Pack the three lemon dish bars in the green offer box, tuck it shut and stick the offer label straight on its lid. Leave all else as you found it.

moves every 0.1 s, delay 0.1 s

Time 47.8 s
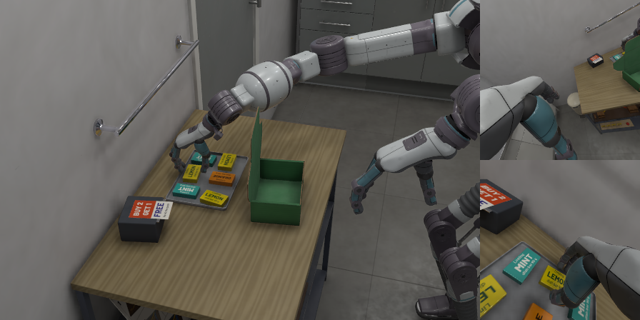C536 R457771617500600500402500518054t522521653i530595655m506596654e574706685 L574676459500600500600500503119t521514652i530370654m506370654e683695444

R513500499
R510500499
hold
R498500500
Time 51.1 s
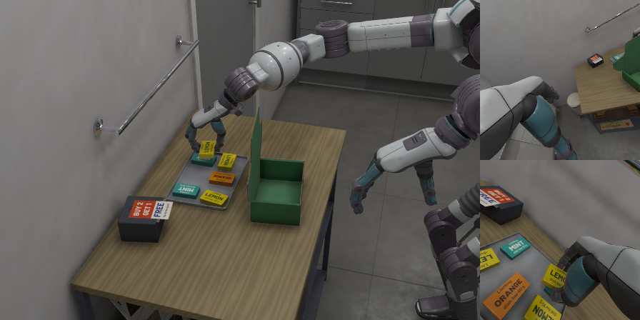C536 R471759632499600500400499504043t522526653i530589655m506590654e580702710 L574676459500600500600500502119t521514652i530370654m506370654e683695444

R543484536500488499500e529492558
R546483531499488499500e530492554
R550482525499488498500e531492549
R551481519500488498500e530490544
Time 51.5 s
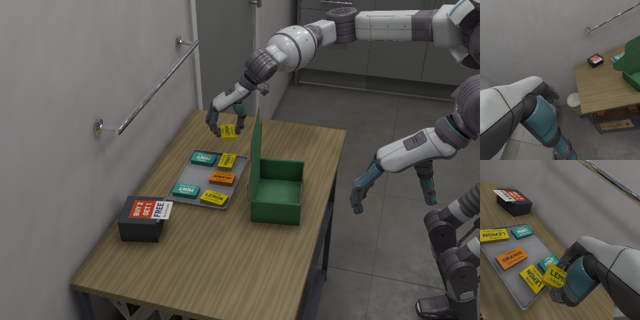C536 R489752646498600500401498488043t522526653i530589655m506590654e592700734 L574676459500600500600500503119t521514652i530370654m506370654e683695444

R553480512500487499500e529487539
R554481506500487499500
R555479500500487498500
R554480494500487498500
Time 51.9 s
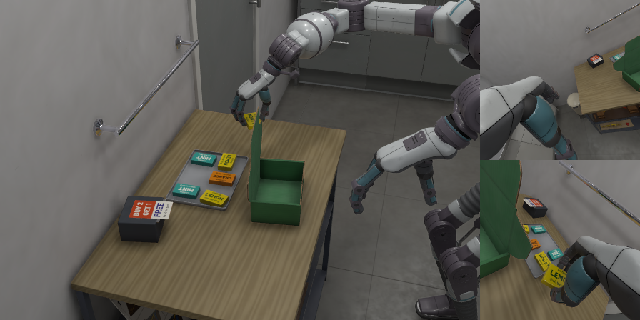C536 R510744650498600500404498471043t522526653i530589655m506590654e604695750 L574676459500600500600500503119t521514652i530370654m506370654e683695444

R553481487500486498500e516489518
R551482481500486499500
R546484472500486499500
R540487464500486498500
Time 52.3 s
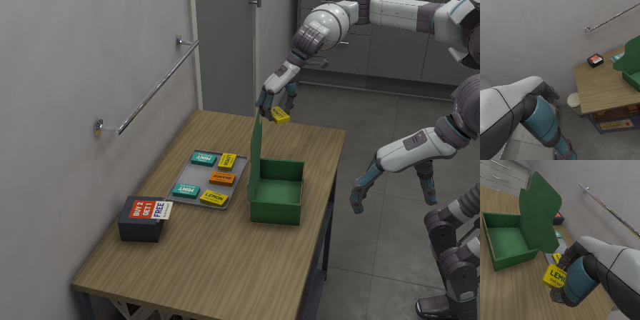C536 R531737644499600500412499453043t522526653i530589655m506590654e611692757 L574676459500600500600500503119t521514652i530370654m506370654e683695444

R529491455500486498500
R518496448500486499500e474502475
R506502444499485499500e469503467
R496506444499485499500e467504461
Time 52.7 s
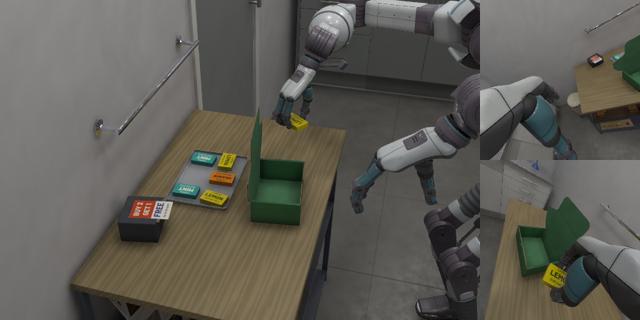C536 R541734626499600500422500437043t522526653i530589655m506590654e605692752 L574676459501600500600499503119t521514652i530370654m506370654e683695444

R488511445500485499500e468508459
R484515447500485500500e470510456
R480518449499485500500e473511456
R479522453499485500500e477513457
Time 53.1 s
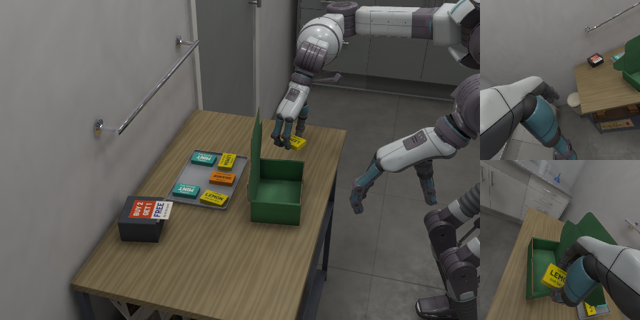C536 R536739604500600501437501422043t522526653i530589655m506590654e591694735 L574676459501600500600499503119t521514652i530370654m506370654e683695443

R480525460499486500500e482514462
R483525468499487501500e487514468
R488520480499491501500e493511480
R493512490499495501500
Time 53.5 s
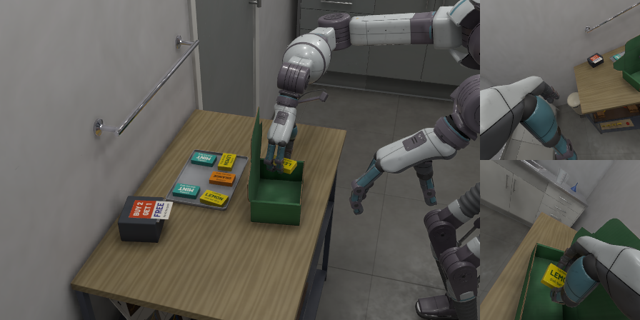C536 R528748589501600500453501411043t522526653i530589655m506590654e583699719 L574676459501600500600499503119t521514652i530370654m506370654e683695443

R498505497
R500502500
hold
hold
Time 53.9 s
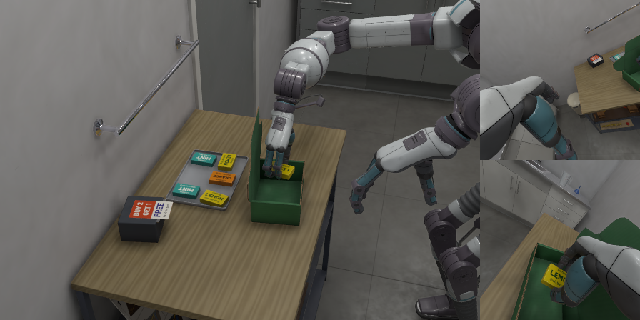C536 R527750587500600500456500410043t522526653i530589655m506590654e582701716 L574676459500600500600500503119t521514652i530370654m506370654e683695444

hold
R499504500
R499511500
R499524501
R499535501
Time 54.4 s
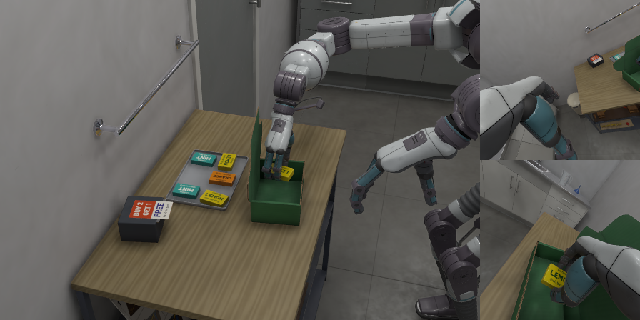C536 R527753587500600500456500410043t522526653i530589655m506590654e582702716 L574676459500600500600500503119t521514652i530370654m506370654e683695444

R499543501e504519498
R499542500e504517497
R500533500
R501522500
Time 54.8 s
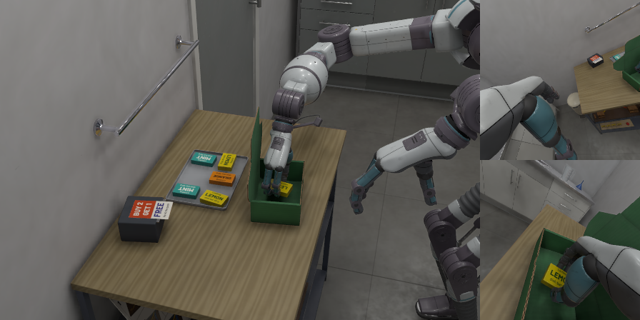C536 R527770587500600500456500410043t522526653i530589655m506590654e584709715 L574676459500600500600500503119t521514652i530370654m506370654e683695444

R501513500
R500507500
hold
hold
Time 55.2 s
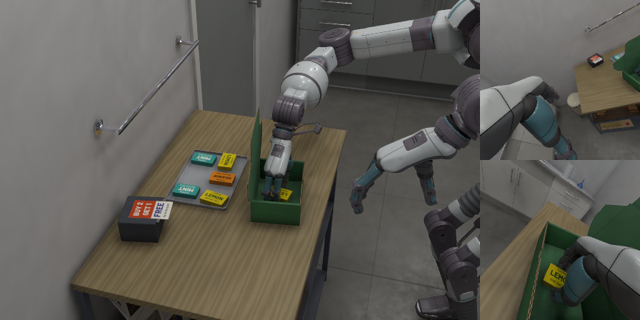C536 R527775587500600500456500410043t522526653i530589655m506590654e585713715 L574676459500600500600500503119t521514652i530370654m506370654e683695444

hold
Rt500508499i500494499m500497499
R500500500t500503500i500498500m500499500
Rt500499500i500501500m500501500
hold
Rt500499500i500501500m500501500
Ri500501500m500501500
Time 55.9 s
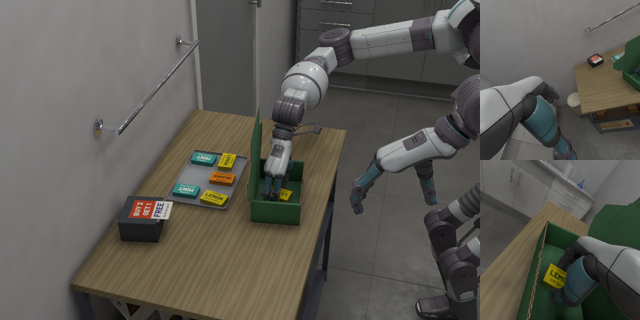C536 R527775587500600500456500410047t522524653i530591655m506591655e585713715 L574676459500600500600500503119t521514652i530370654m506370654e683695444

Rt500497500i500503500m500503500
Rt500494500i500506500m500506500
Rt500496500m500505500
hold
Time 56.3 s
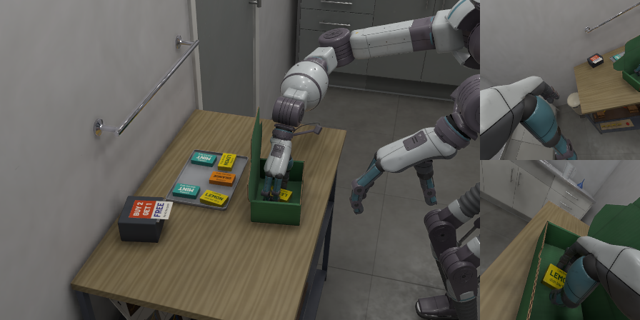C536 R527775587500600500456500410055t522520653i530595655m506595655e585713715 L574676459500600500600500503119t521514652i530370654m506370654e683695444

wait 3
R500498500
R500495500
R500487500
R500478500
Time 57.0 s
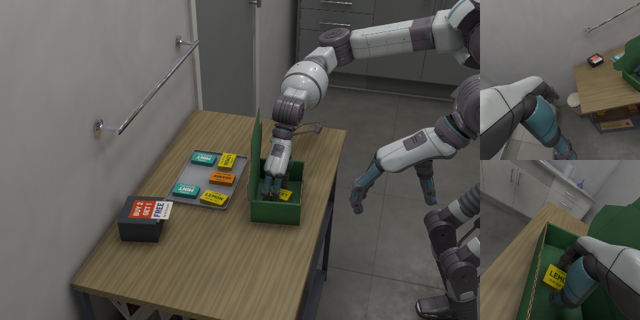C536 R527774587500600500456500410057t522519653i530597655m506597655e585713715 L574676459500600500600500503119t521514652i530370654m506370654e683695444

R500464500
R500453500e493475502
R502446500e492470502
R503443499e493470501
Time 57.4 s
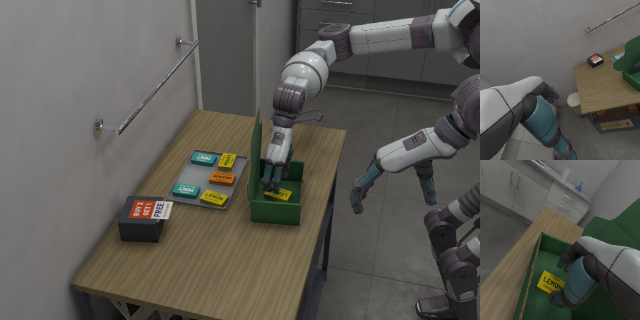C536 R527761587500600499456499410057t522519653i530597655m506597655e583707716 L574676459500600500600500503119t521514652i530370654m506370654e683695444

R504443499500500499500e494472500
R504441498e494472499
R504443498500500498500e494472498
R503442497e494472496
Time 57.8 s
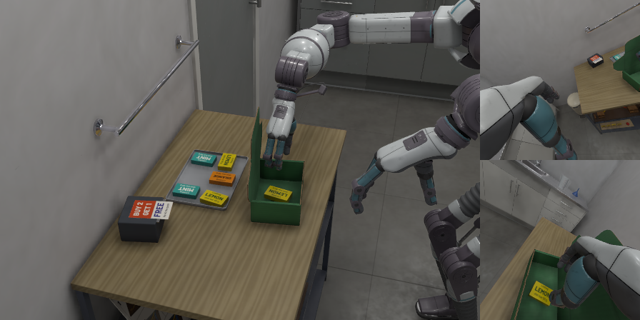C536 R528738587500600499456500410057t522519653i530597655m506597655e581695717 L574676459500600500600500503119t521514652i530370654m506370654e683695444

R500442497500500498500e494471494
R497443498e494471492
R492444498499500499500e494472489
R486447498499500499500e494474487
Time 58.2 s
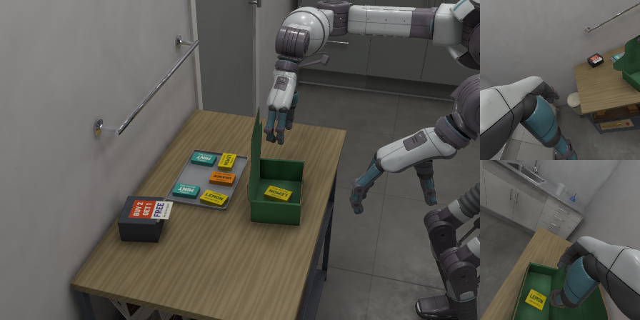C536 R529714586502600499456500410057t522519653i530597655m506597655e578683714 L574676459500600500600500503119t521514652i530370654m506370654e683695444

R475454498499500498500e493477482
R464465499e492482478
R454480499499500498500e492489476
R449497500e492497474
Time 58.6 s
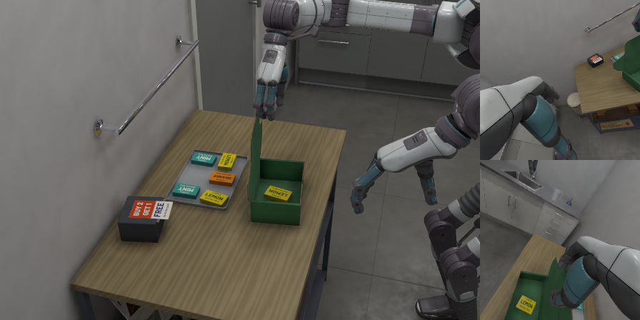C536 R520695585504600498456500410057t522519653i530597655m506597655e576674708 L574676459500600500600500503119t521514652i530370654m506370654e683695444

R448512501499500499500e493505475
R450523501499500499500e492510472
R454534501e494516475
R458540501499500499500e495516476
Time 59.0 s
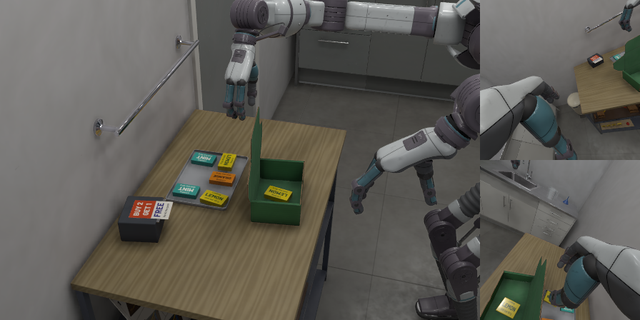C536 R499698586507600497456500410057t522519653i530597655m506597655e572675697 L574676459501600500600499503119t521514652i530370654m506370654e683695444

R464546501e496520478
R468549501499500499500e497523477
R473553500499501499500e498525479
R477554500499501499500e499524480
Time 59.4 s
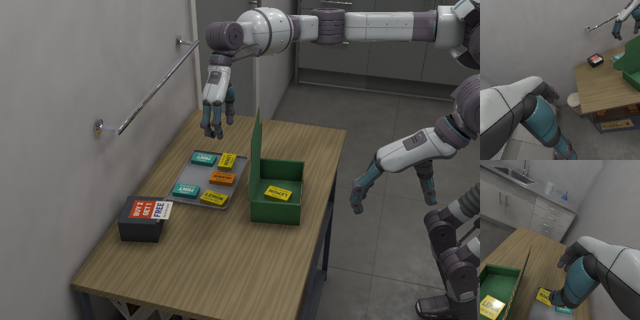C536 R484715586510599495456500410057t522519653i530597655m506597655e570683687 L574676459500600500600500503119t521514652i530370654m506370654e683695444

R482557499499500499500e500525480
R484556499499500499500
R487558500499500499500
R488557500499500499500
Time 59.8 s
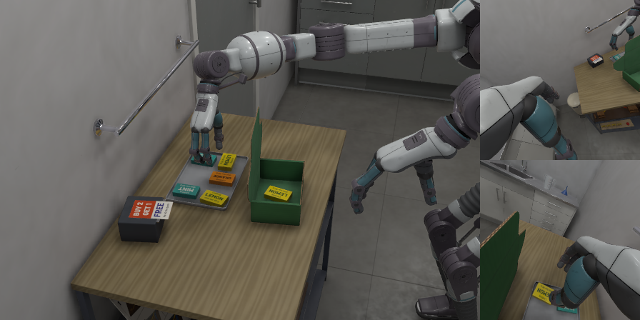C536 R476737586513599494456500410057t522519653i530597655m506597655e570692678 L574676459500600500600500503119t521514652i530370654m506370654e683695444

R491552500500500499500
R494544499500500499500
R497531499500501499500
R499518500
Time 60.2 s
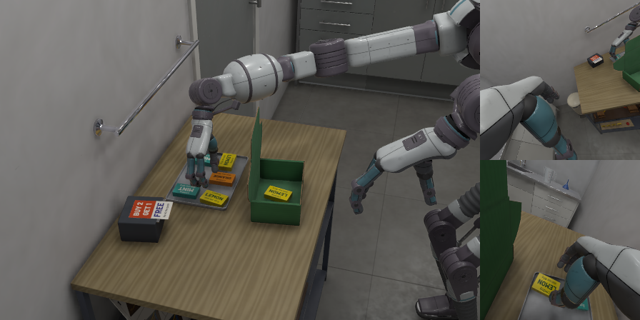C536 R472758586515599493456500410057t522519653i530597655m506597655e571701668 L574676459501600500600499503119t521514652i530370654m506370654e683695444

R500507500
hold
hold
hold
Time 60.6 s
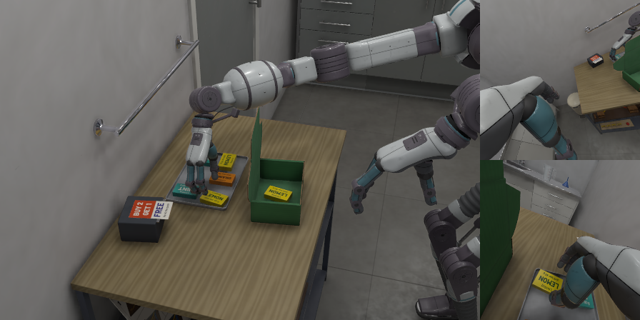C536 R472763586516598492455500410057t522519653i530597655m506597655e572703666 L574676459500600500600500503119t521514652i530370654m506370654e683695444

R502503499501499502500
R505507497502498504500e500503511
R510513496504496505500e502504515
R511516496504496506500
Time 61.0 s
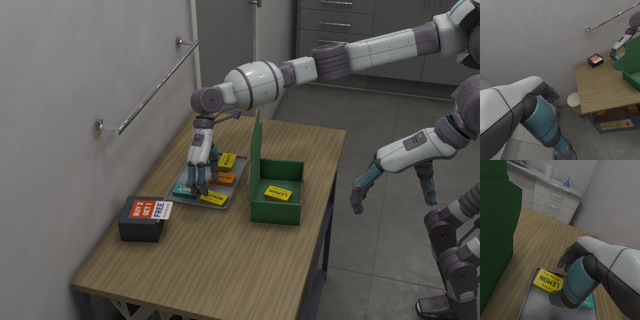C536 R473764586513599494456500410057t522519653i530597655m506597655e572704668 L574676459500600500600500503119t521514652i530370654m506370654e683695444

R509515497503497504500
R504510498501499502500
R501505499
R500504501500499500500
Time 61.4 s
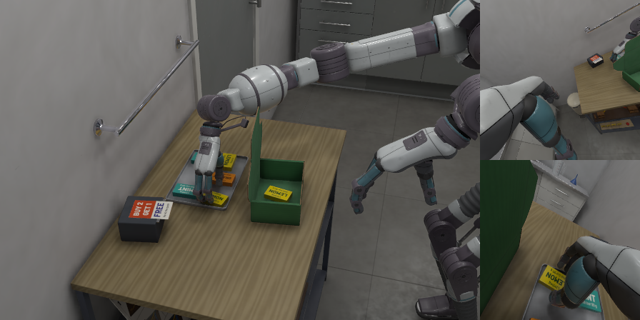C536 R476770585508600499460502408057t522519653i530597655m506597655e573707672 L574676459500600500600500503119t521514652i530370654m506370654e683695444

R501502506500496500500
R503501511500493500500
R503500513500490500500
R502500511500490500500
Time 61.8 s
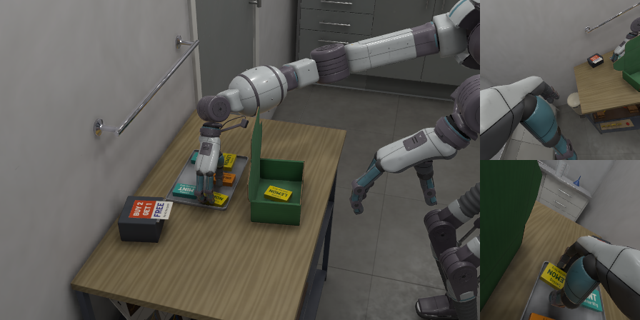C536 R477771587507600499465502406057t522519653i530597655m506597655e573707673 L574676459500600500600500503119t521514652i530370654m506370654e683695444

R501500508500493500500
R501500504
R500499500500501500500
R500500496500503500500
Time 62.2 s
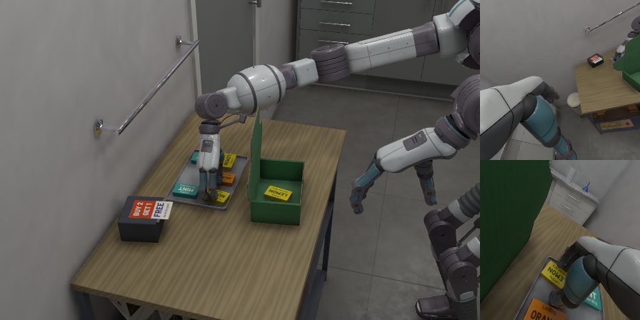C536 R477771590507600500474502403057t522519653i530597655m506597655e573708673 L574676459500600500600500503119t521514652i530370654m506370654e683695444

R500503496500504500500
R501507498500503499500
R500509500
R500509500
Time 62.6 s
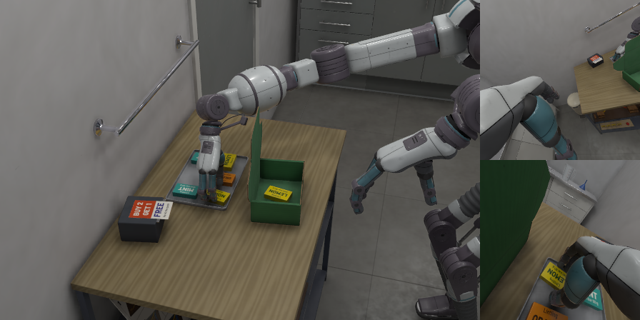C536 R477772589507600500470502405057t522519653i530597655m506597655e573708673 L574676459500600500600500503119t521514652i530370654m506370654e683695444

hold
R500506501
hold
hold
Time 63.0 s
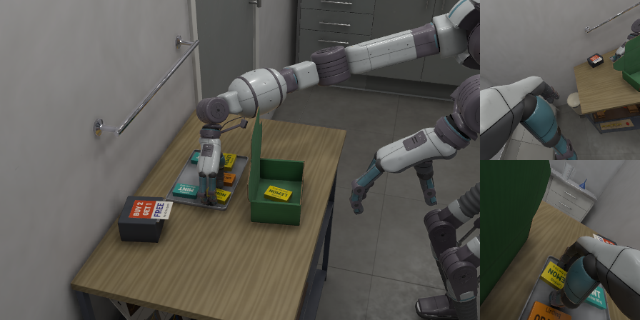C536 R477774589508600499470502405057t522519653i530597655m506597655e574709672 L574676459500600500600500503119t521514652i530370654m506370654e683695444

hold
hold
R500500500499500501500t500504500i500498500m500498500
R500501499498501501500t500507500i500494500m500494500
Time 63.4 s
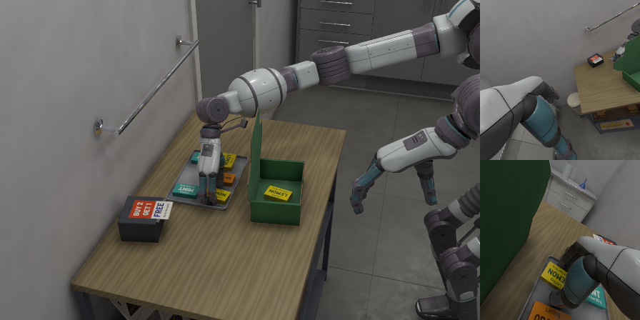C536 R478774589508600499470502405057t522519653i530597655m506597655e574709672 L574676459500600500600500503119t521514652i530370654m506370654e683695444

Ri500491500m500491500
Rt500505500i500494500m500495500
R500497499501499500500t500499500i500499500m500494500
R499493499t500502499i500497499m500499499
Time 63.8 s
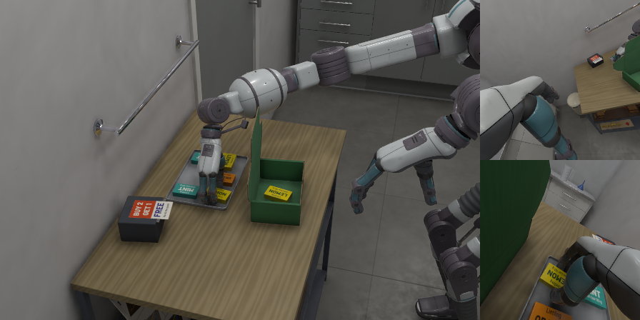C536 R477774589507600498469500405046t522524653i530591655m506590655e574710674 L574676459500600500600500503119t521514652i530370654m506370654e683695444

R499485498501500500500t500506499i500495499m500499499
R498477497500501500500t501511498i500492498m500499499
R496466490499502500500t501512499i500493499m500498500e496481499
R494458482499503500500m500497500
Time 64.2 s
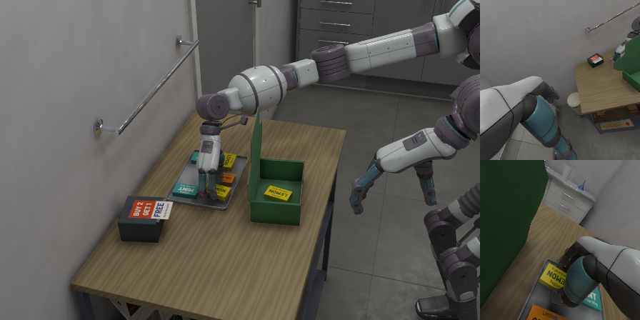C536 R477769588507600499469501405044t521525653i530590655m506589654e573708673 L574676459500600500600500503119t521514652i530370654m506370654e683695444

R493454473499503500500m500497499
R494455467500503500500t501510498i500492499
R496456464500503500500
R498456463500503501500
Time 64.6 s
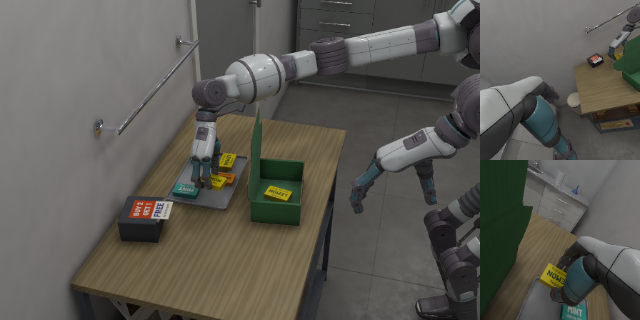C536 R474752579507600497465500406043t521525653i530590655m506589654e571698666 L574676459501600500600499503119t521514652i530370654m506370654e683695444

R502458462500503501500
R507459461500503500500e500472476
R515462461500503500500e499476485
R521465462500503501500
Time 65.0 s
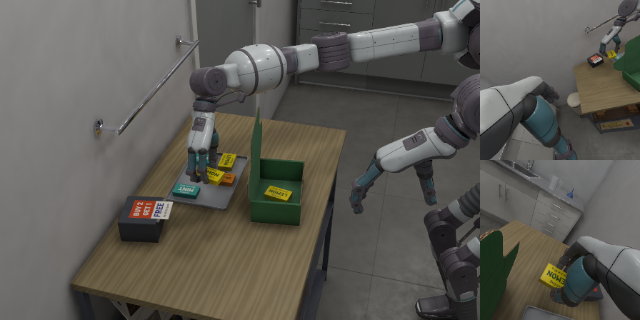C536 R475735563507600497461500408043t521525653i530590655m506589654e570687655 L574676459501600500600499503119t521514652i530370654m506370654e683695444

R529469465500503501500
R535472468500503500500
R541478473
R546482477500502500500e498493519
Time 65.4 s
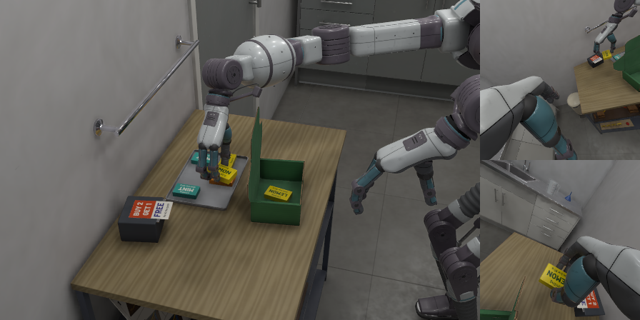C536 R485722549506600497457500410043t521525653i530590655m506589654e569682655 L574676459501600500600499503119t521514652i530370654m506370654e683695444

R551488484500502500500e498495526
R553493493499502499500e498497531
R552502505499502499500
R547508516
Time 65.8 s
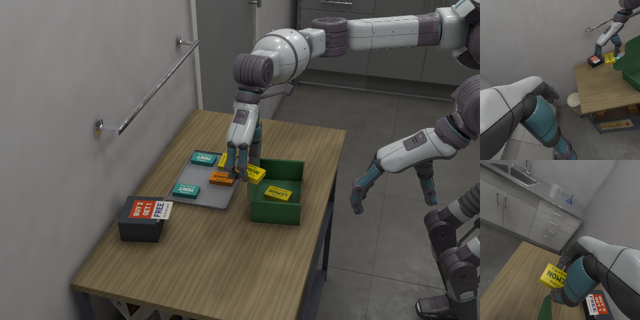C536 R505716541505600497455500411043t521525653i530590655m506589654e569679664 L574676459500600500600500503119t521514652i530370654m506370654e683695444

R539516529500502499500
R531521538e504512549
R521526545e507514551
R514528548500501499500e509516550
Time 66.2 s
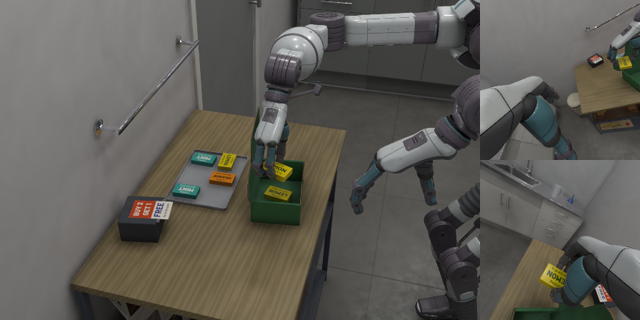C536 R522721550505600496452499412043t521525653i530590655m506589654e570683683 L574676459500600500600500502119t521514652i530370654m506370654e683695444

R508529550e512519549
R504531549e513518545
R501532547500501499500e515517542
R500535545e515517538
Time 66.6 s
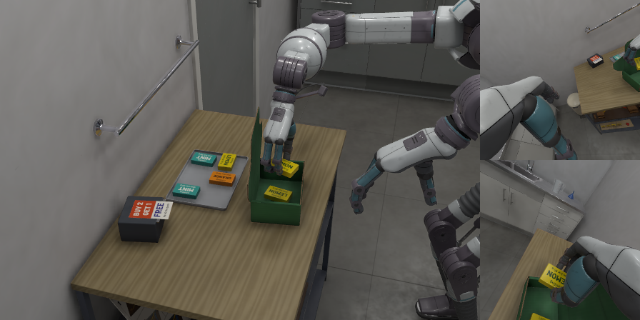C536 R527733570505600496451499413043t521525653i530590655m506589654e575690702 L574676459500600500600500503119t521514652i530370654m506370654e683695444

R499534539501501499500
R498531531
R498523519
R499515510
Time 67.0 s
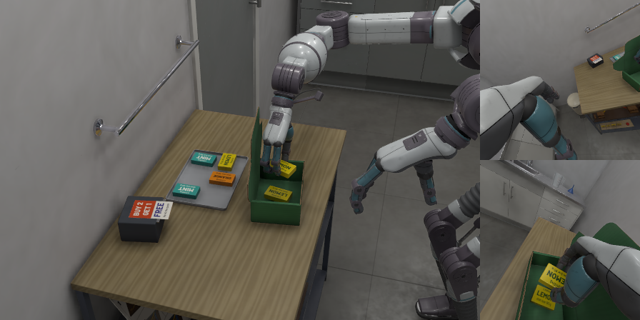C536 R527746586506600496450499413043t521525653i530590655m506589654e581697716 L574676459500600500600500503119t521514652i530370654m506370654e683695444

hold
hold
hold
hold
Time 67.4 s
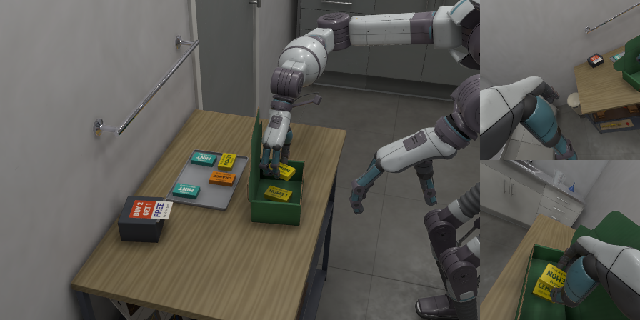C536 R527750588506600496450500413043t521525653i530590655m506589654e582699718 L574676459500600500600500503119t521514652i530370654m506370654e683695444

hold
R499504500
R498510499
R497521499500501499500
R497529498e501512496
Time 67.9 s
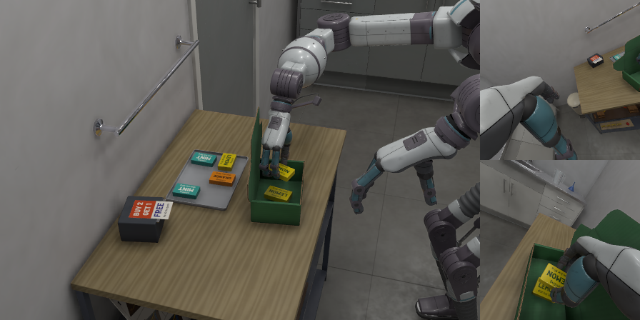C536 R526752588506600496450500413043t521525653i530590655m506589654e582700717 L574676459500600500600500503119t521514652i530370654m506370654e683695444

R498535499e502515496
R499534500e503515498
R500527501
R501518500
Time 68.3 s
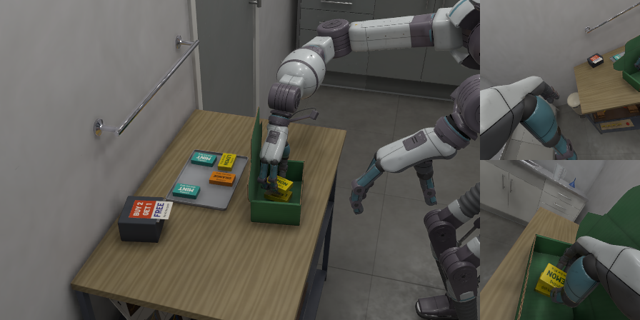C536 R525764588507600496449500414043t521525653i530590655m506589654e583705716 L574676459500600500600500503119t521514652i530370654m506370654e683695444

R500509500
R500506500t502510499
hold
hold
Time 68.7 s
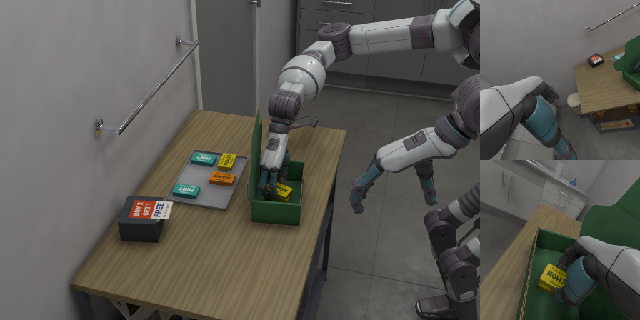C536 R525770588507600496449500414043t521525653i530590655m506589654e583708715 L574676459500600500600500503119t521514652i530370654m506370654e683695444

hold
Rt501505499i499496499m500499500
Rt499500500i500499500m500499500
Rt500499500i500501500m500501500
hold
Rt500499500i500501500m500502500
Ri500501500m500502500
Rt500495500i500506500m500505500
Rt500492500i500509500m500508500
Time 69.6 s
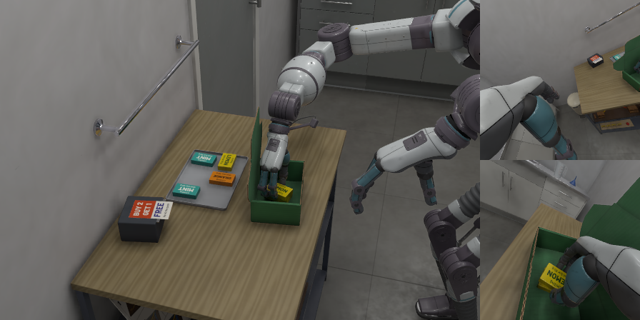C536 R525770588507600496449500414048t522523653i530591655m506591654e584708715 L574676459500600500600500503119t521514652i530370654m506370654e683695444

Rt500490500i500511500m500511500
Rt500490500i500511500m500512500
Rt500490500i500510500m500512500
Rm500508500
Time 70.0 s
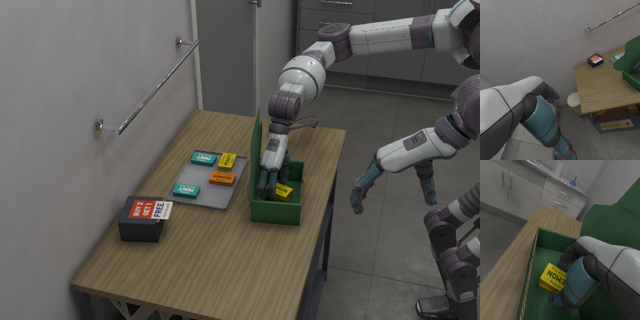C536 R525770588507600496449500414069t521513653i530603655m506602654e583708715 L574676459500600500600500503119t521514652i530370654m506370654e683695444

hold
hold
R500499500
R500498500
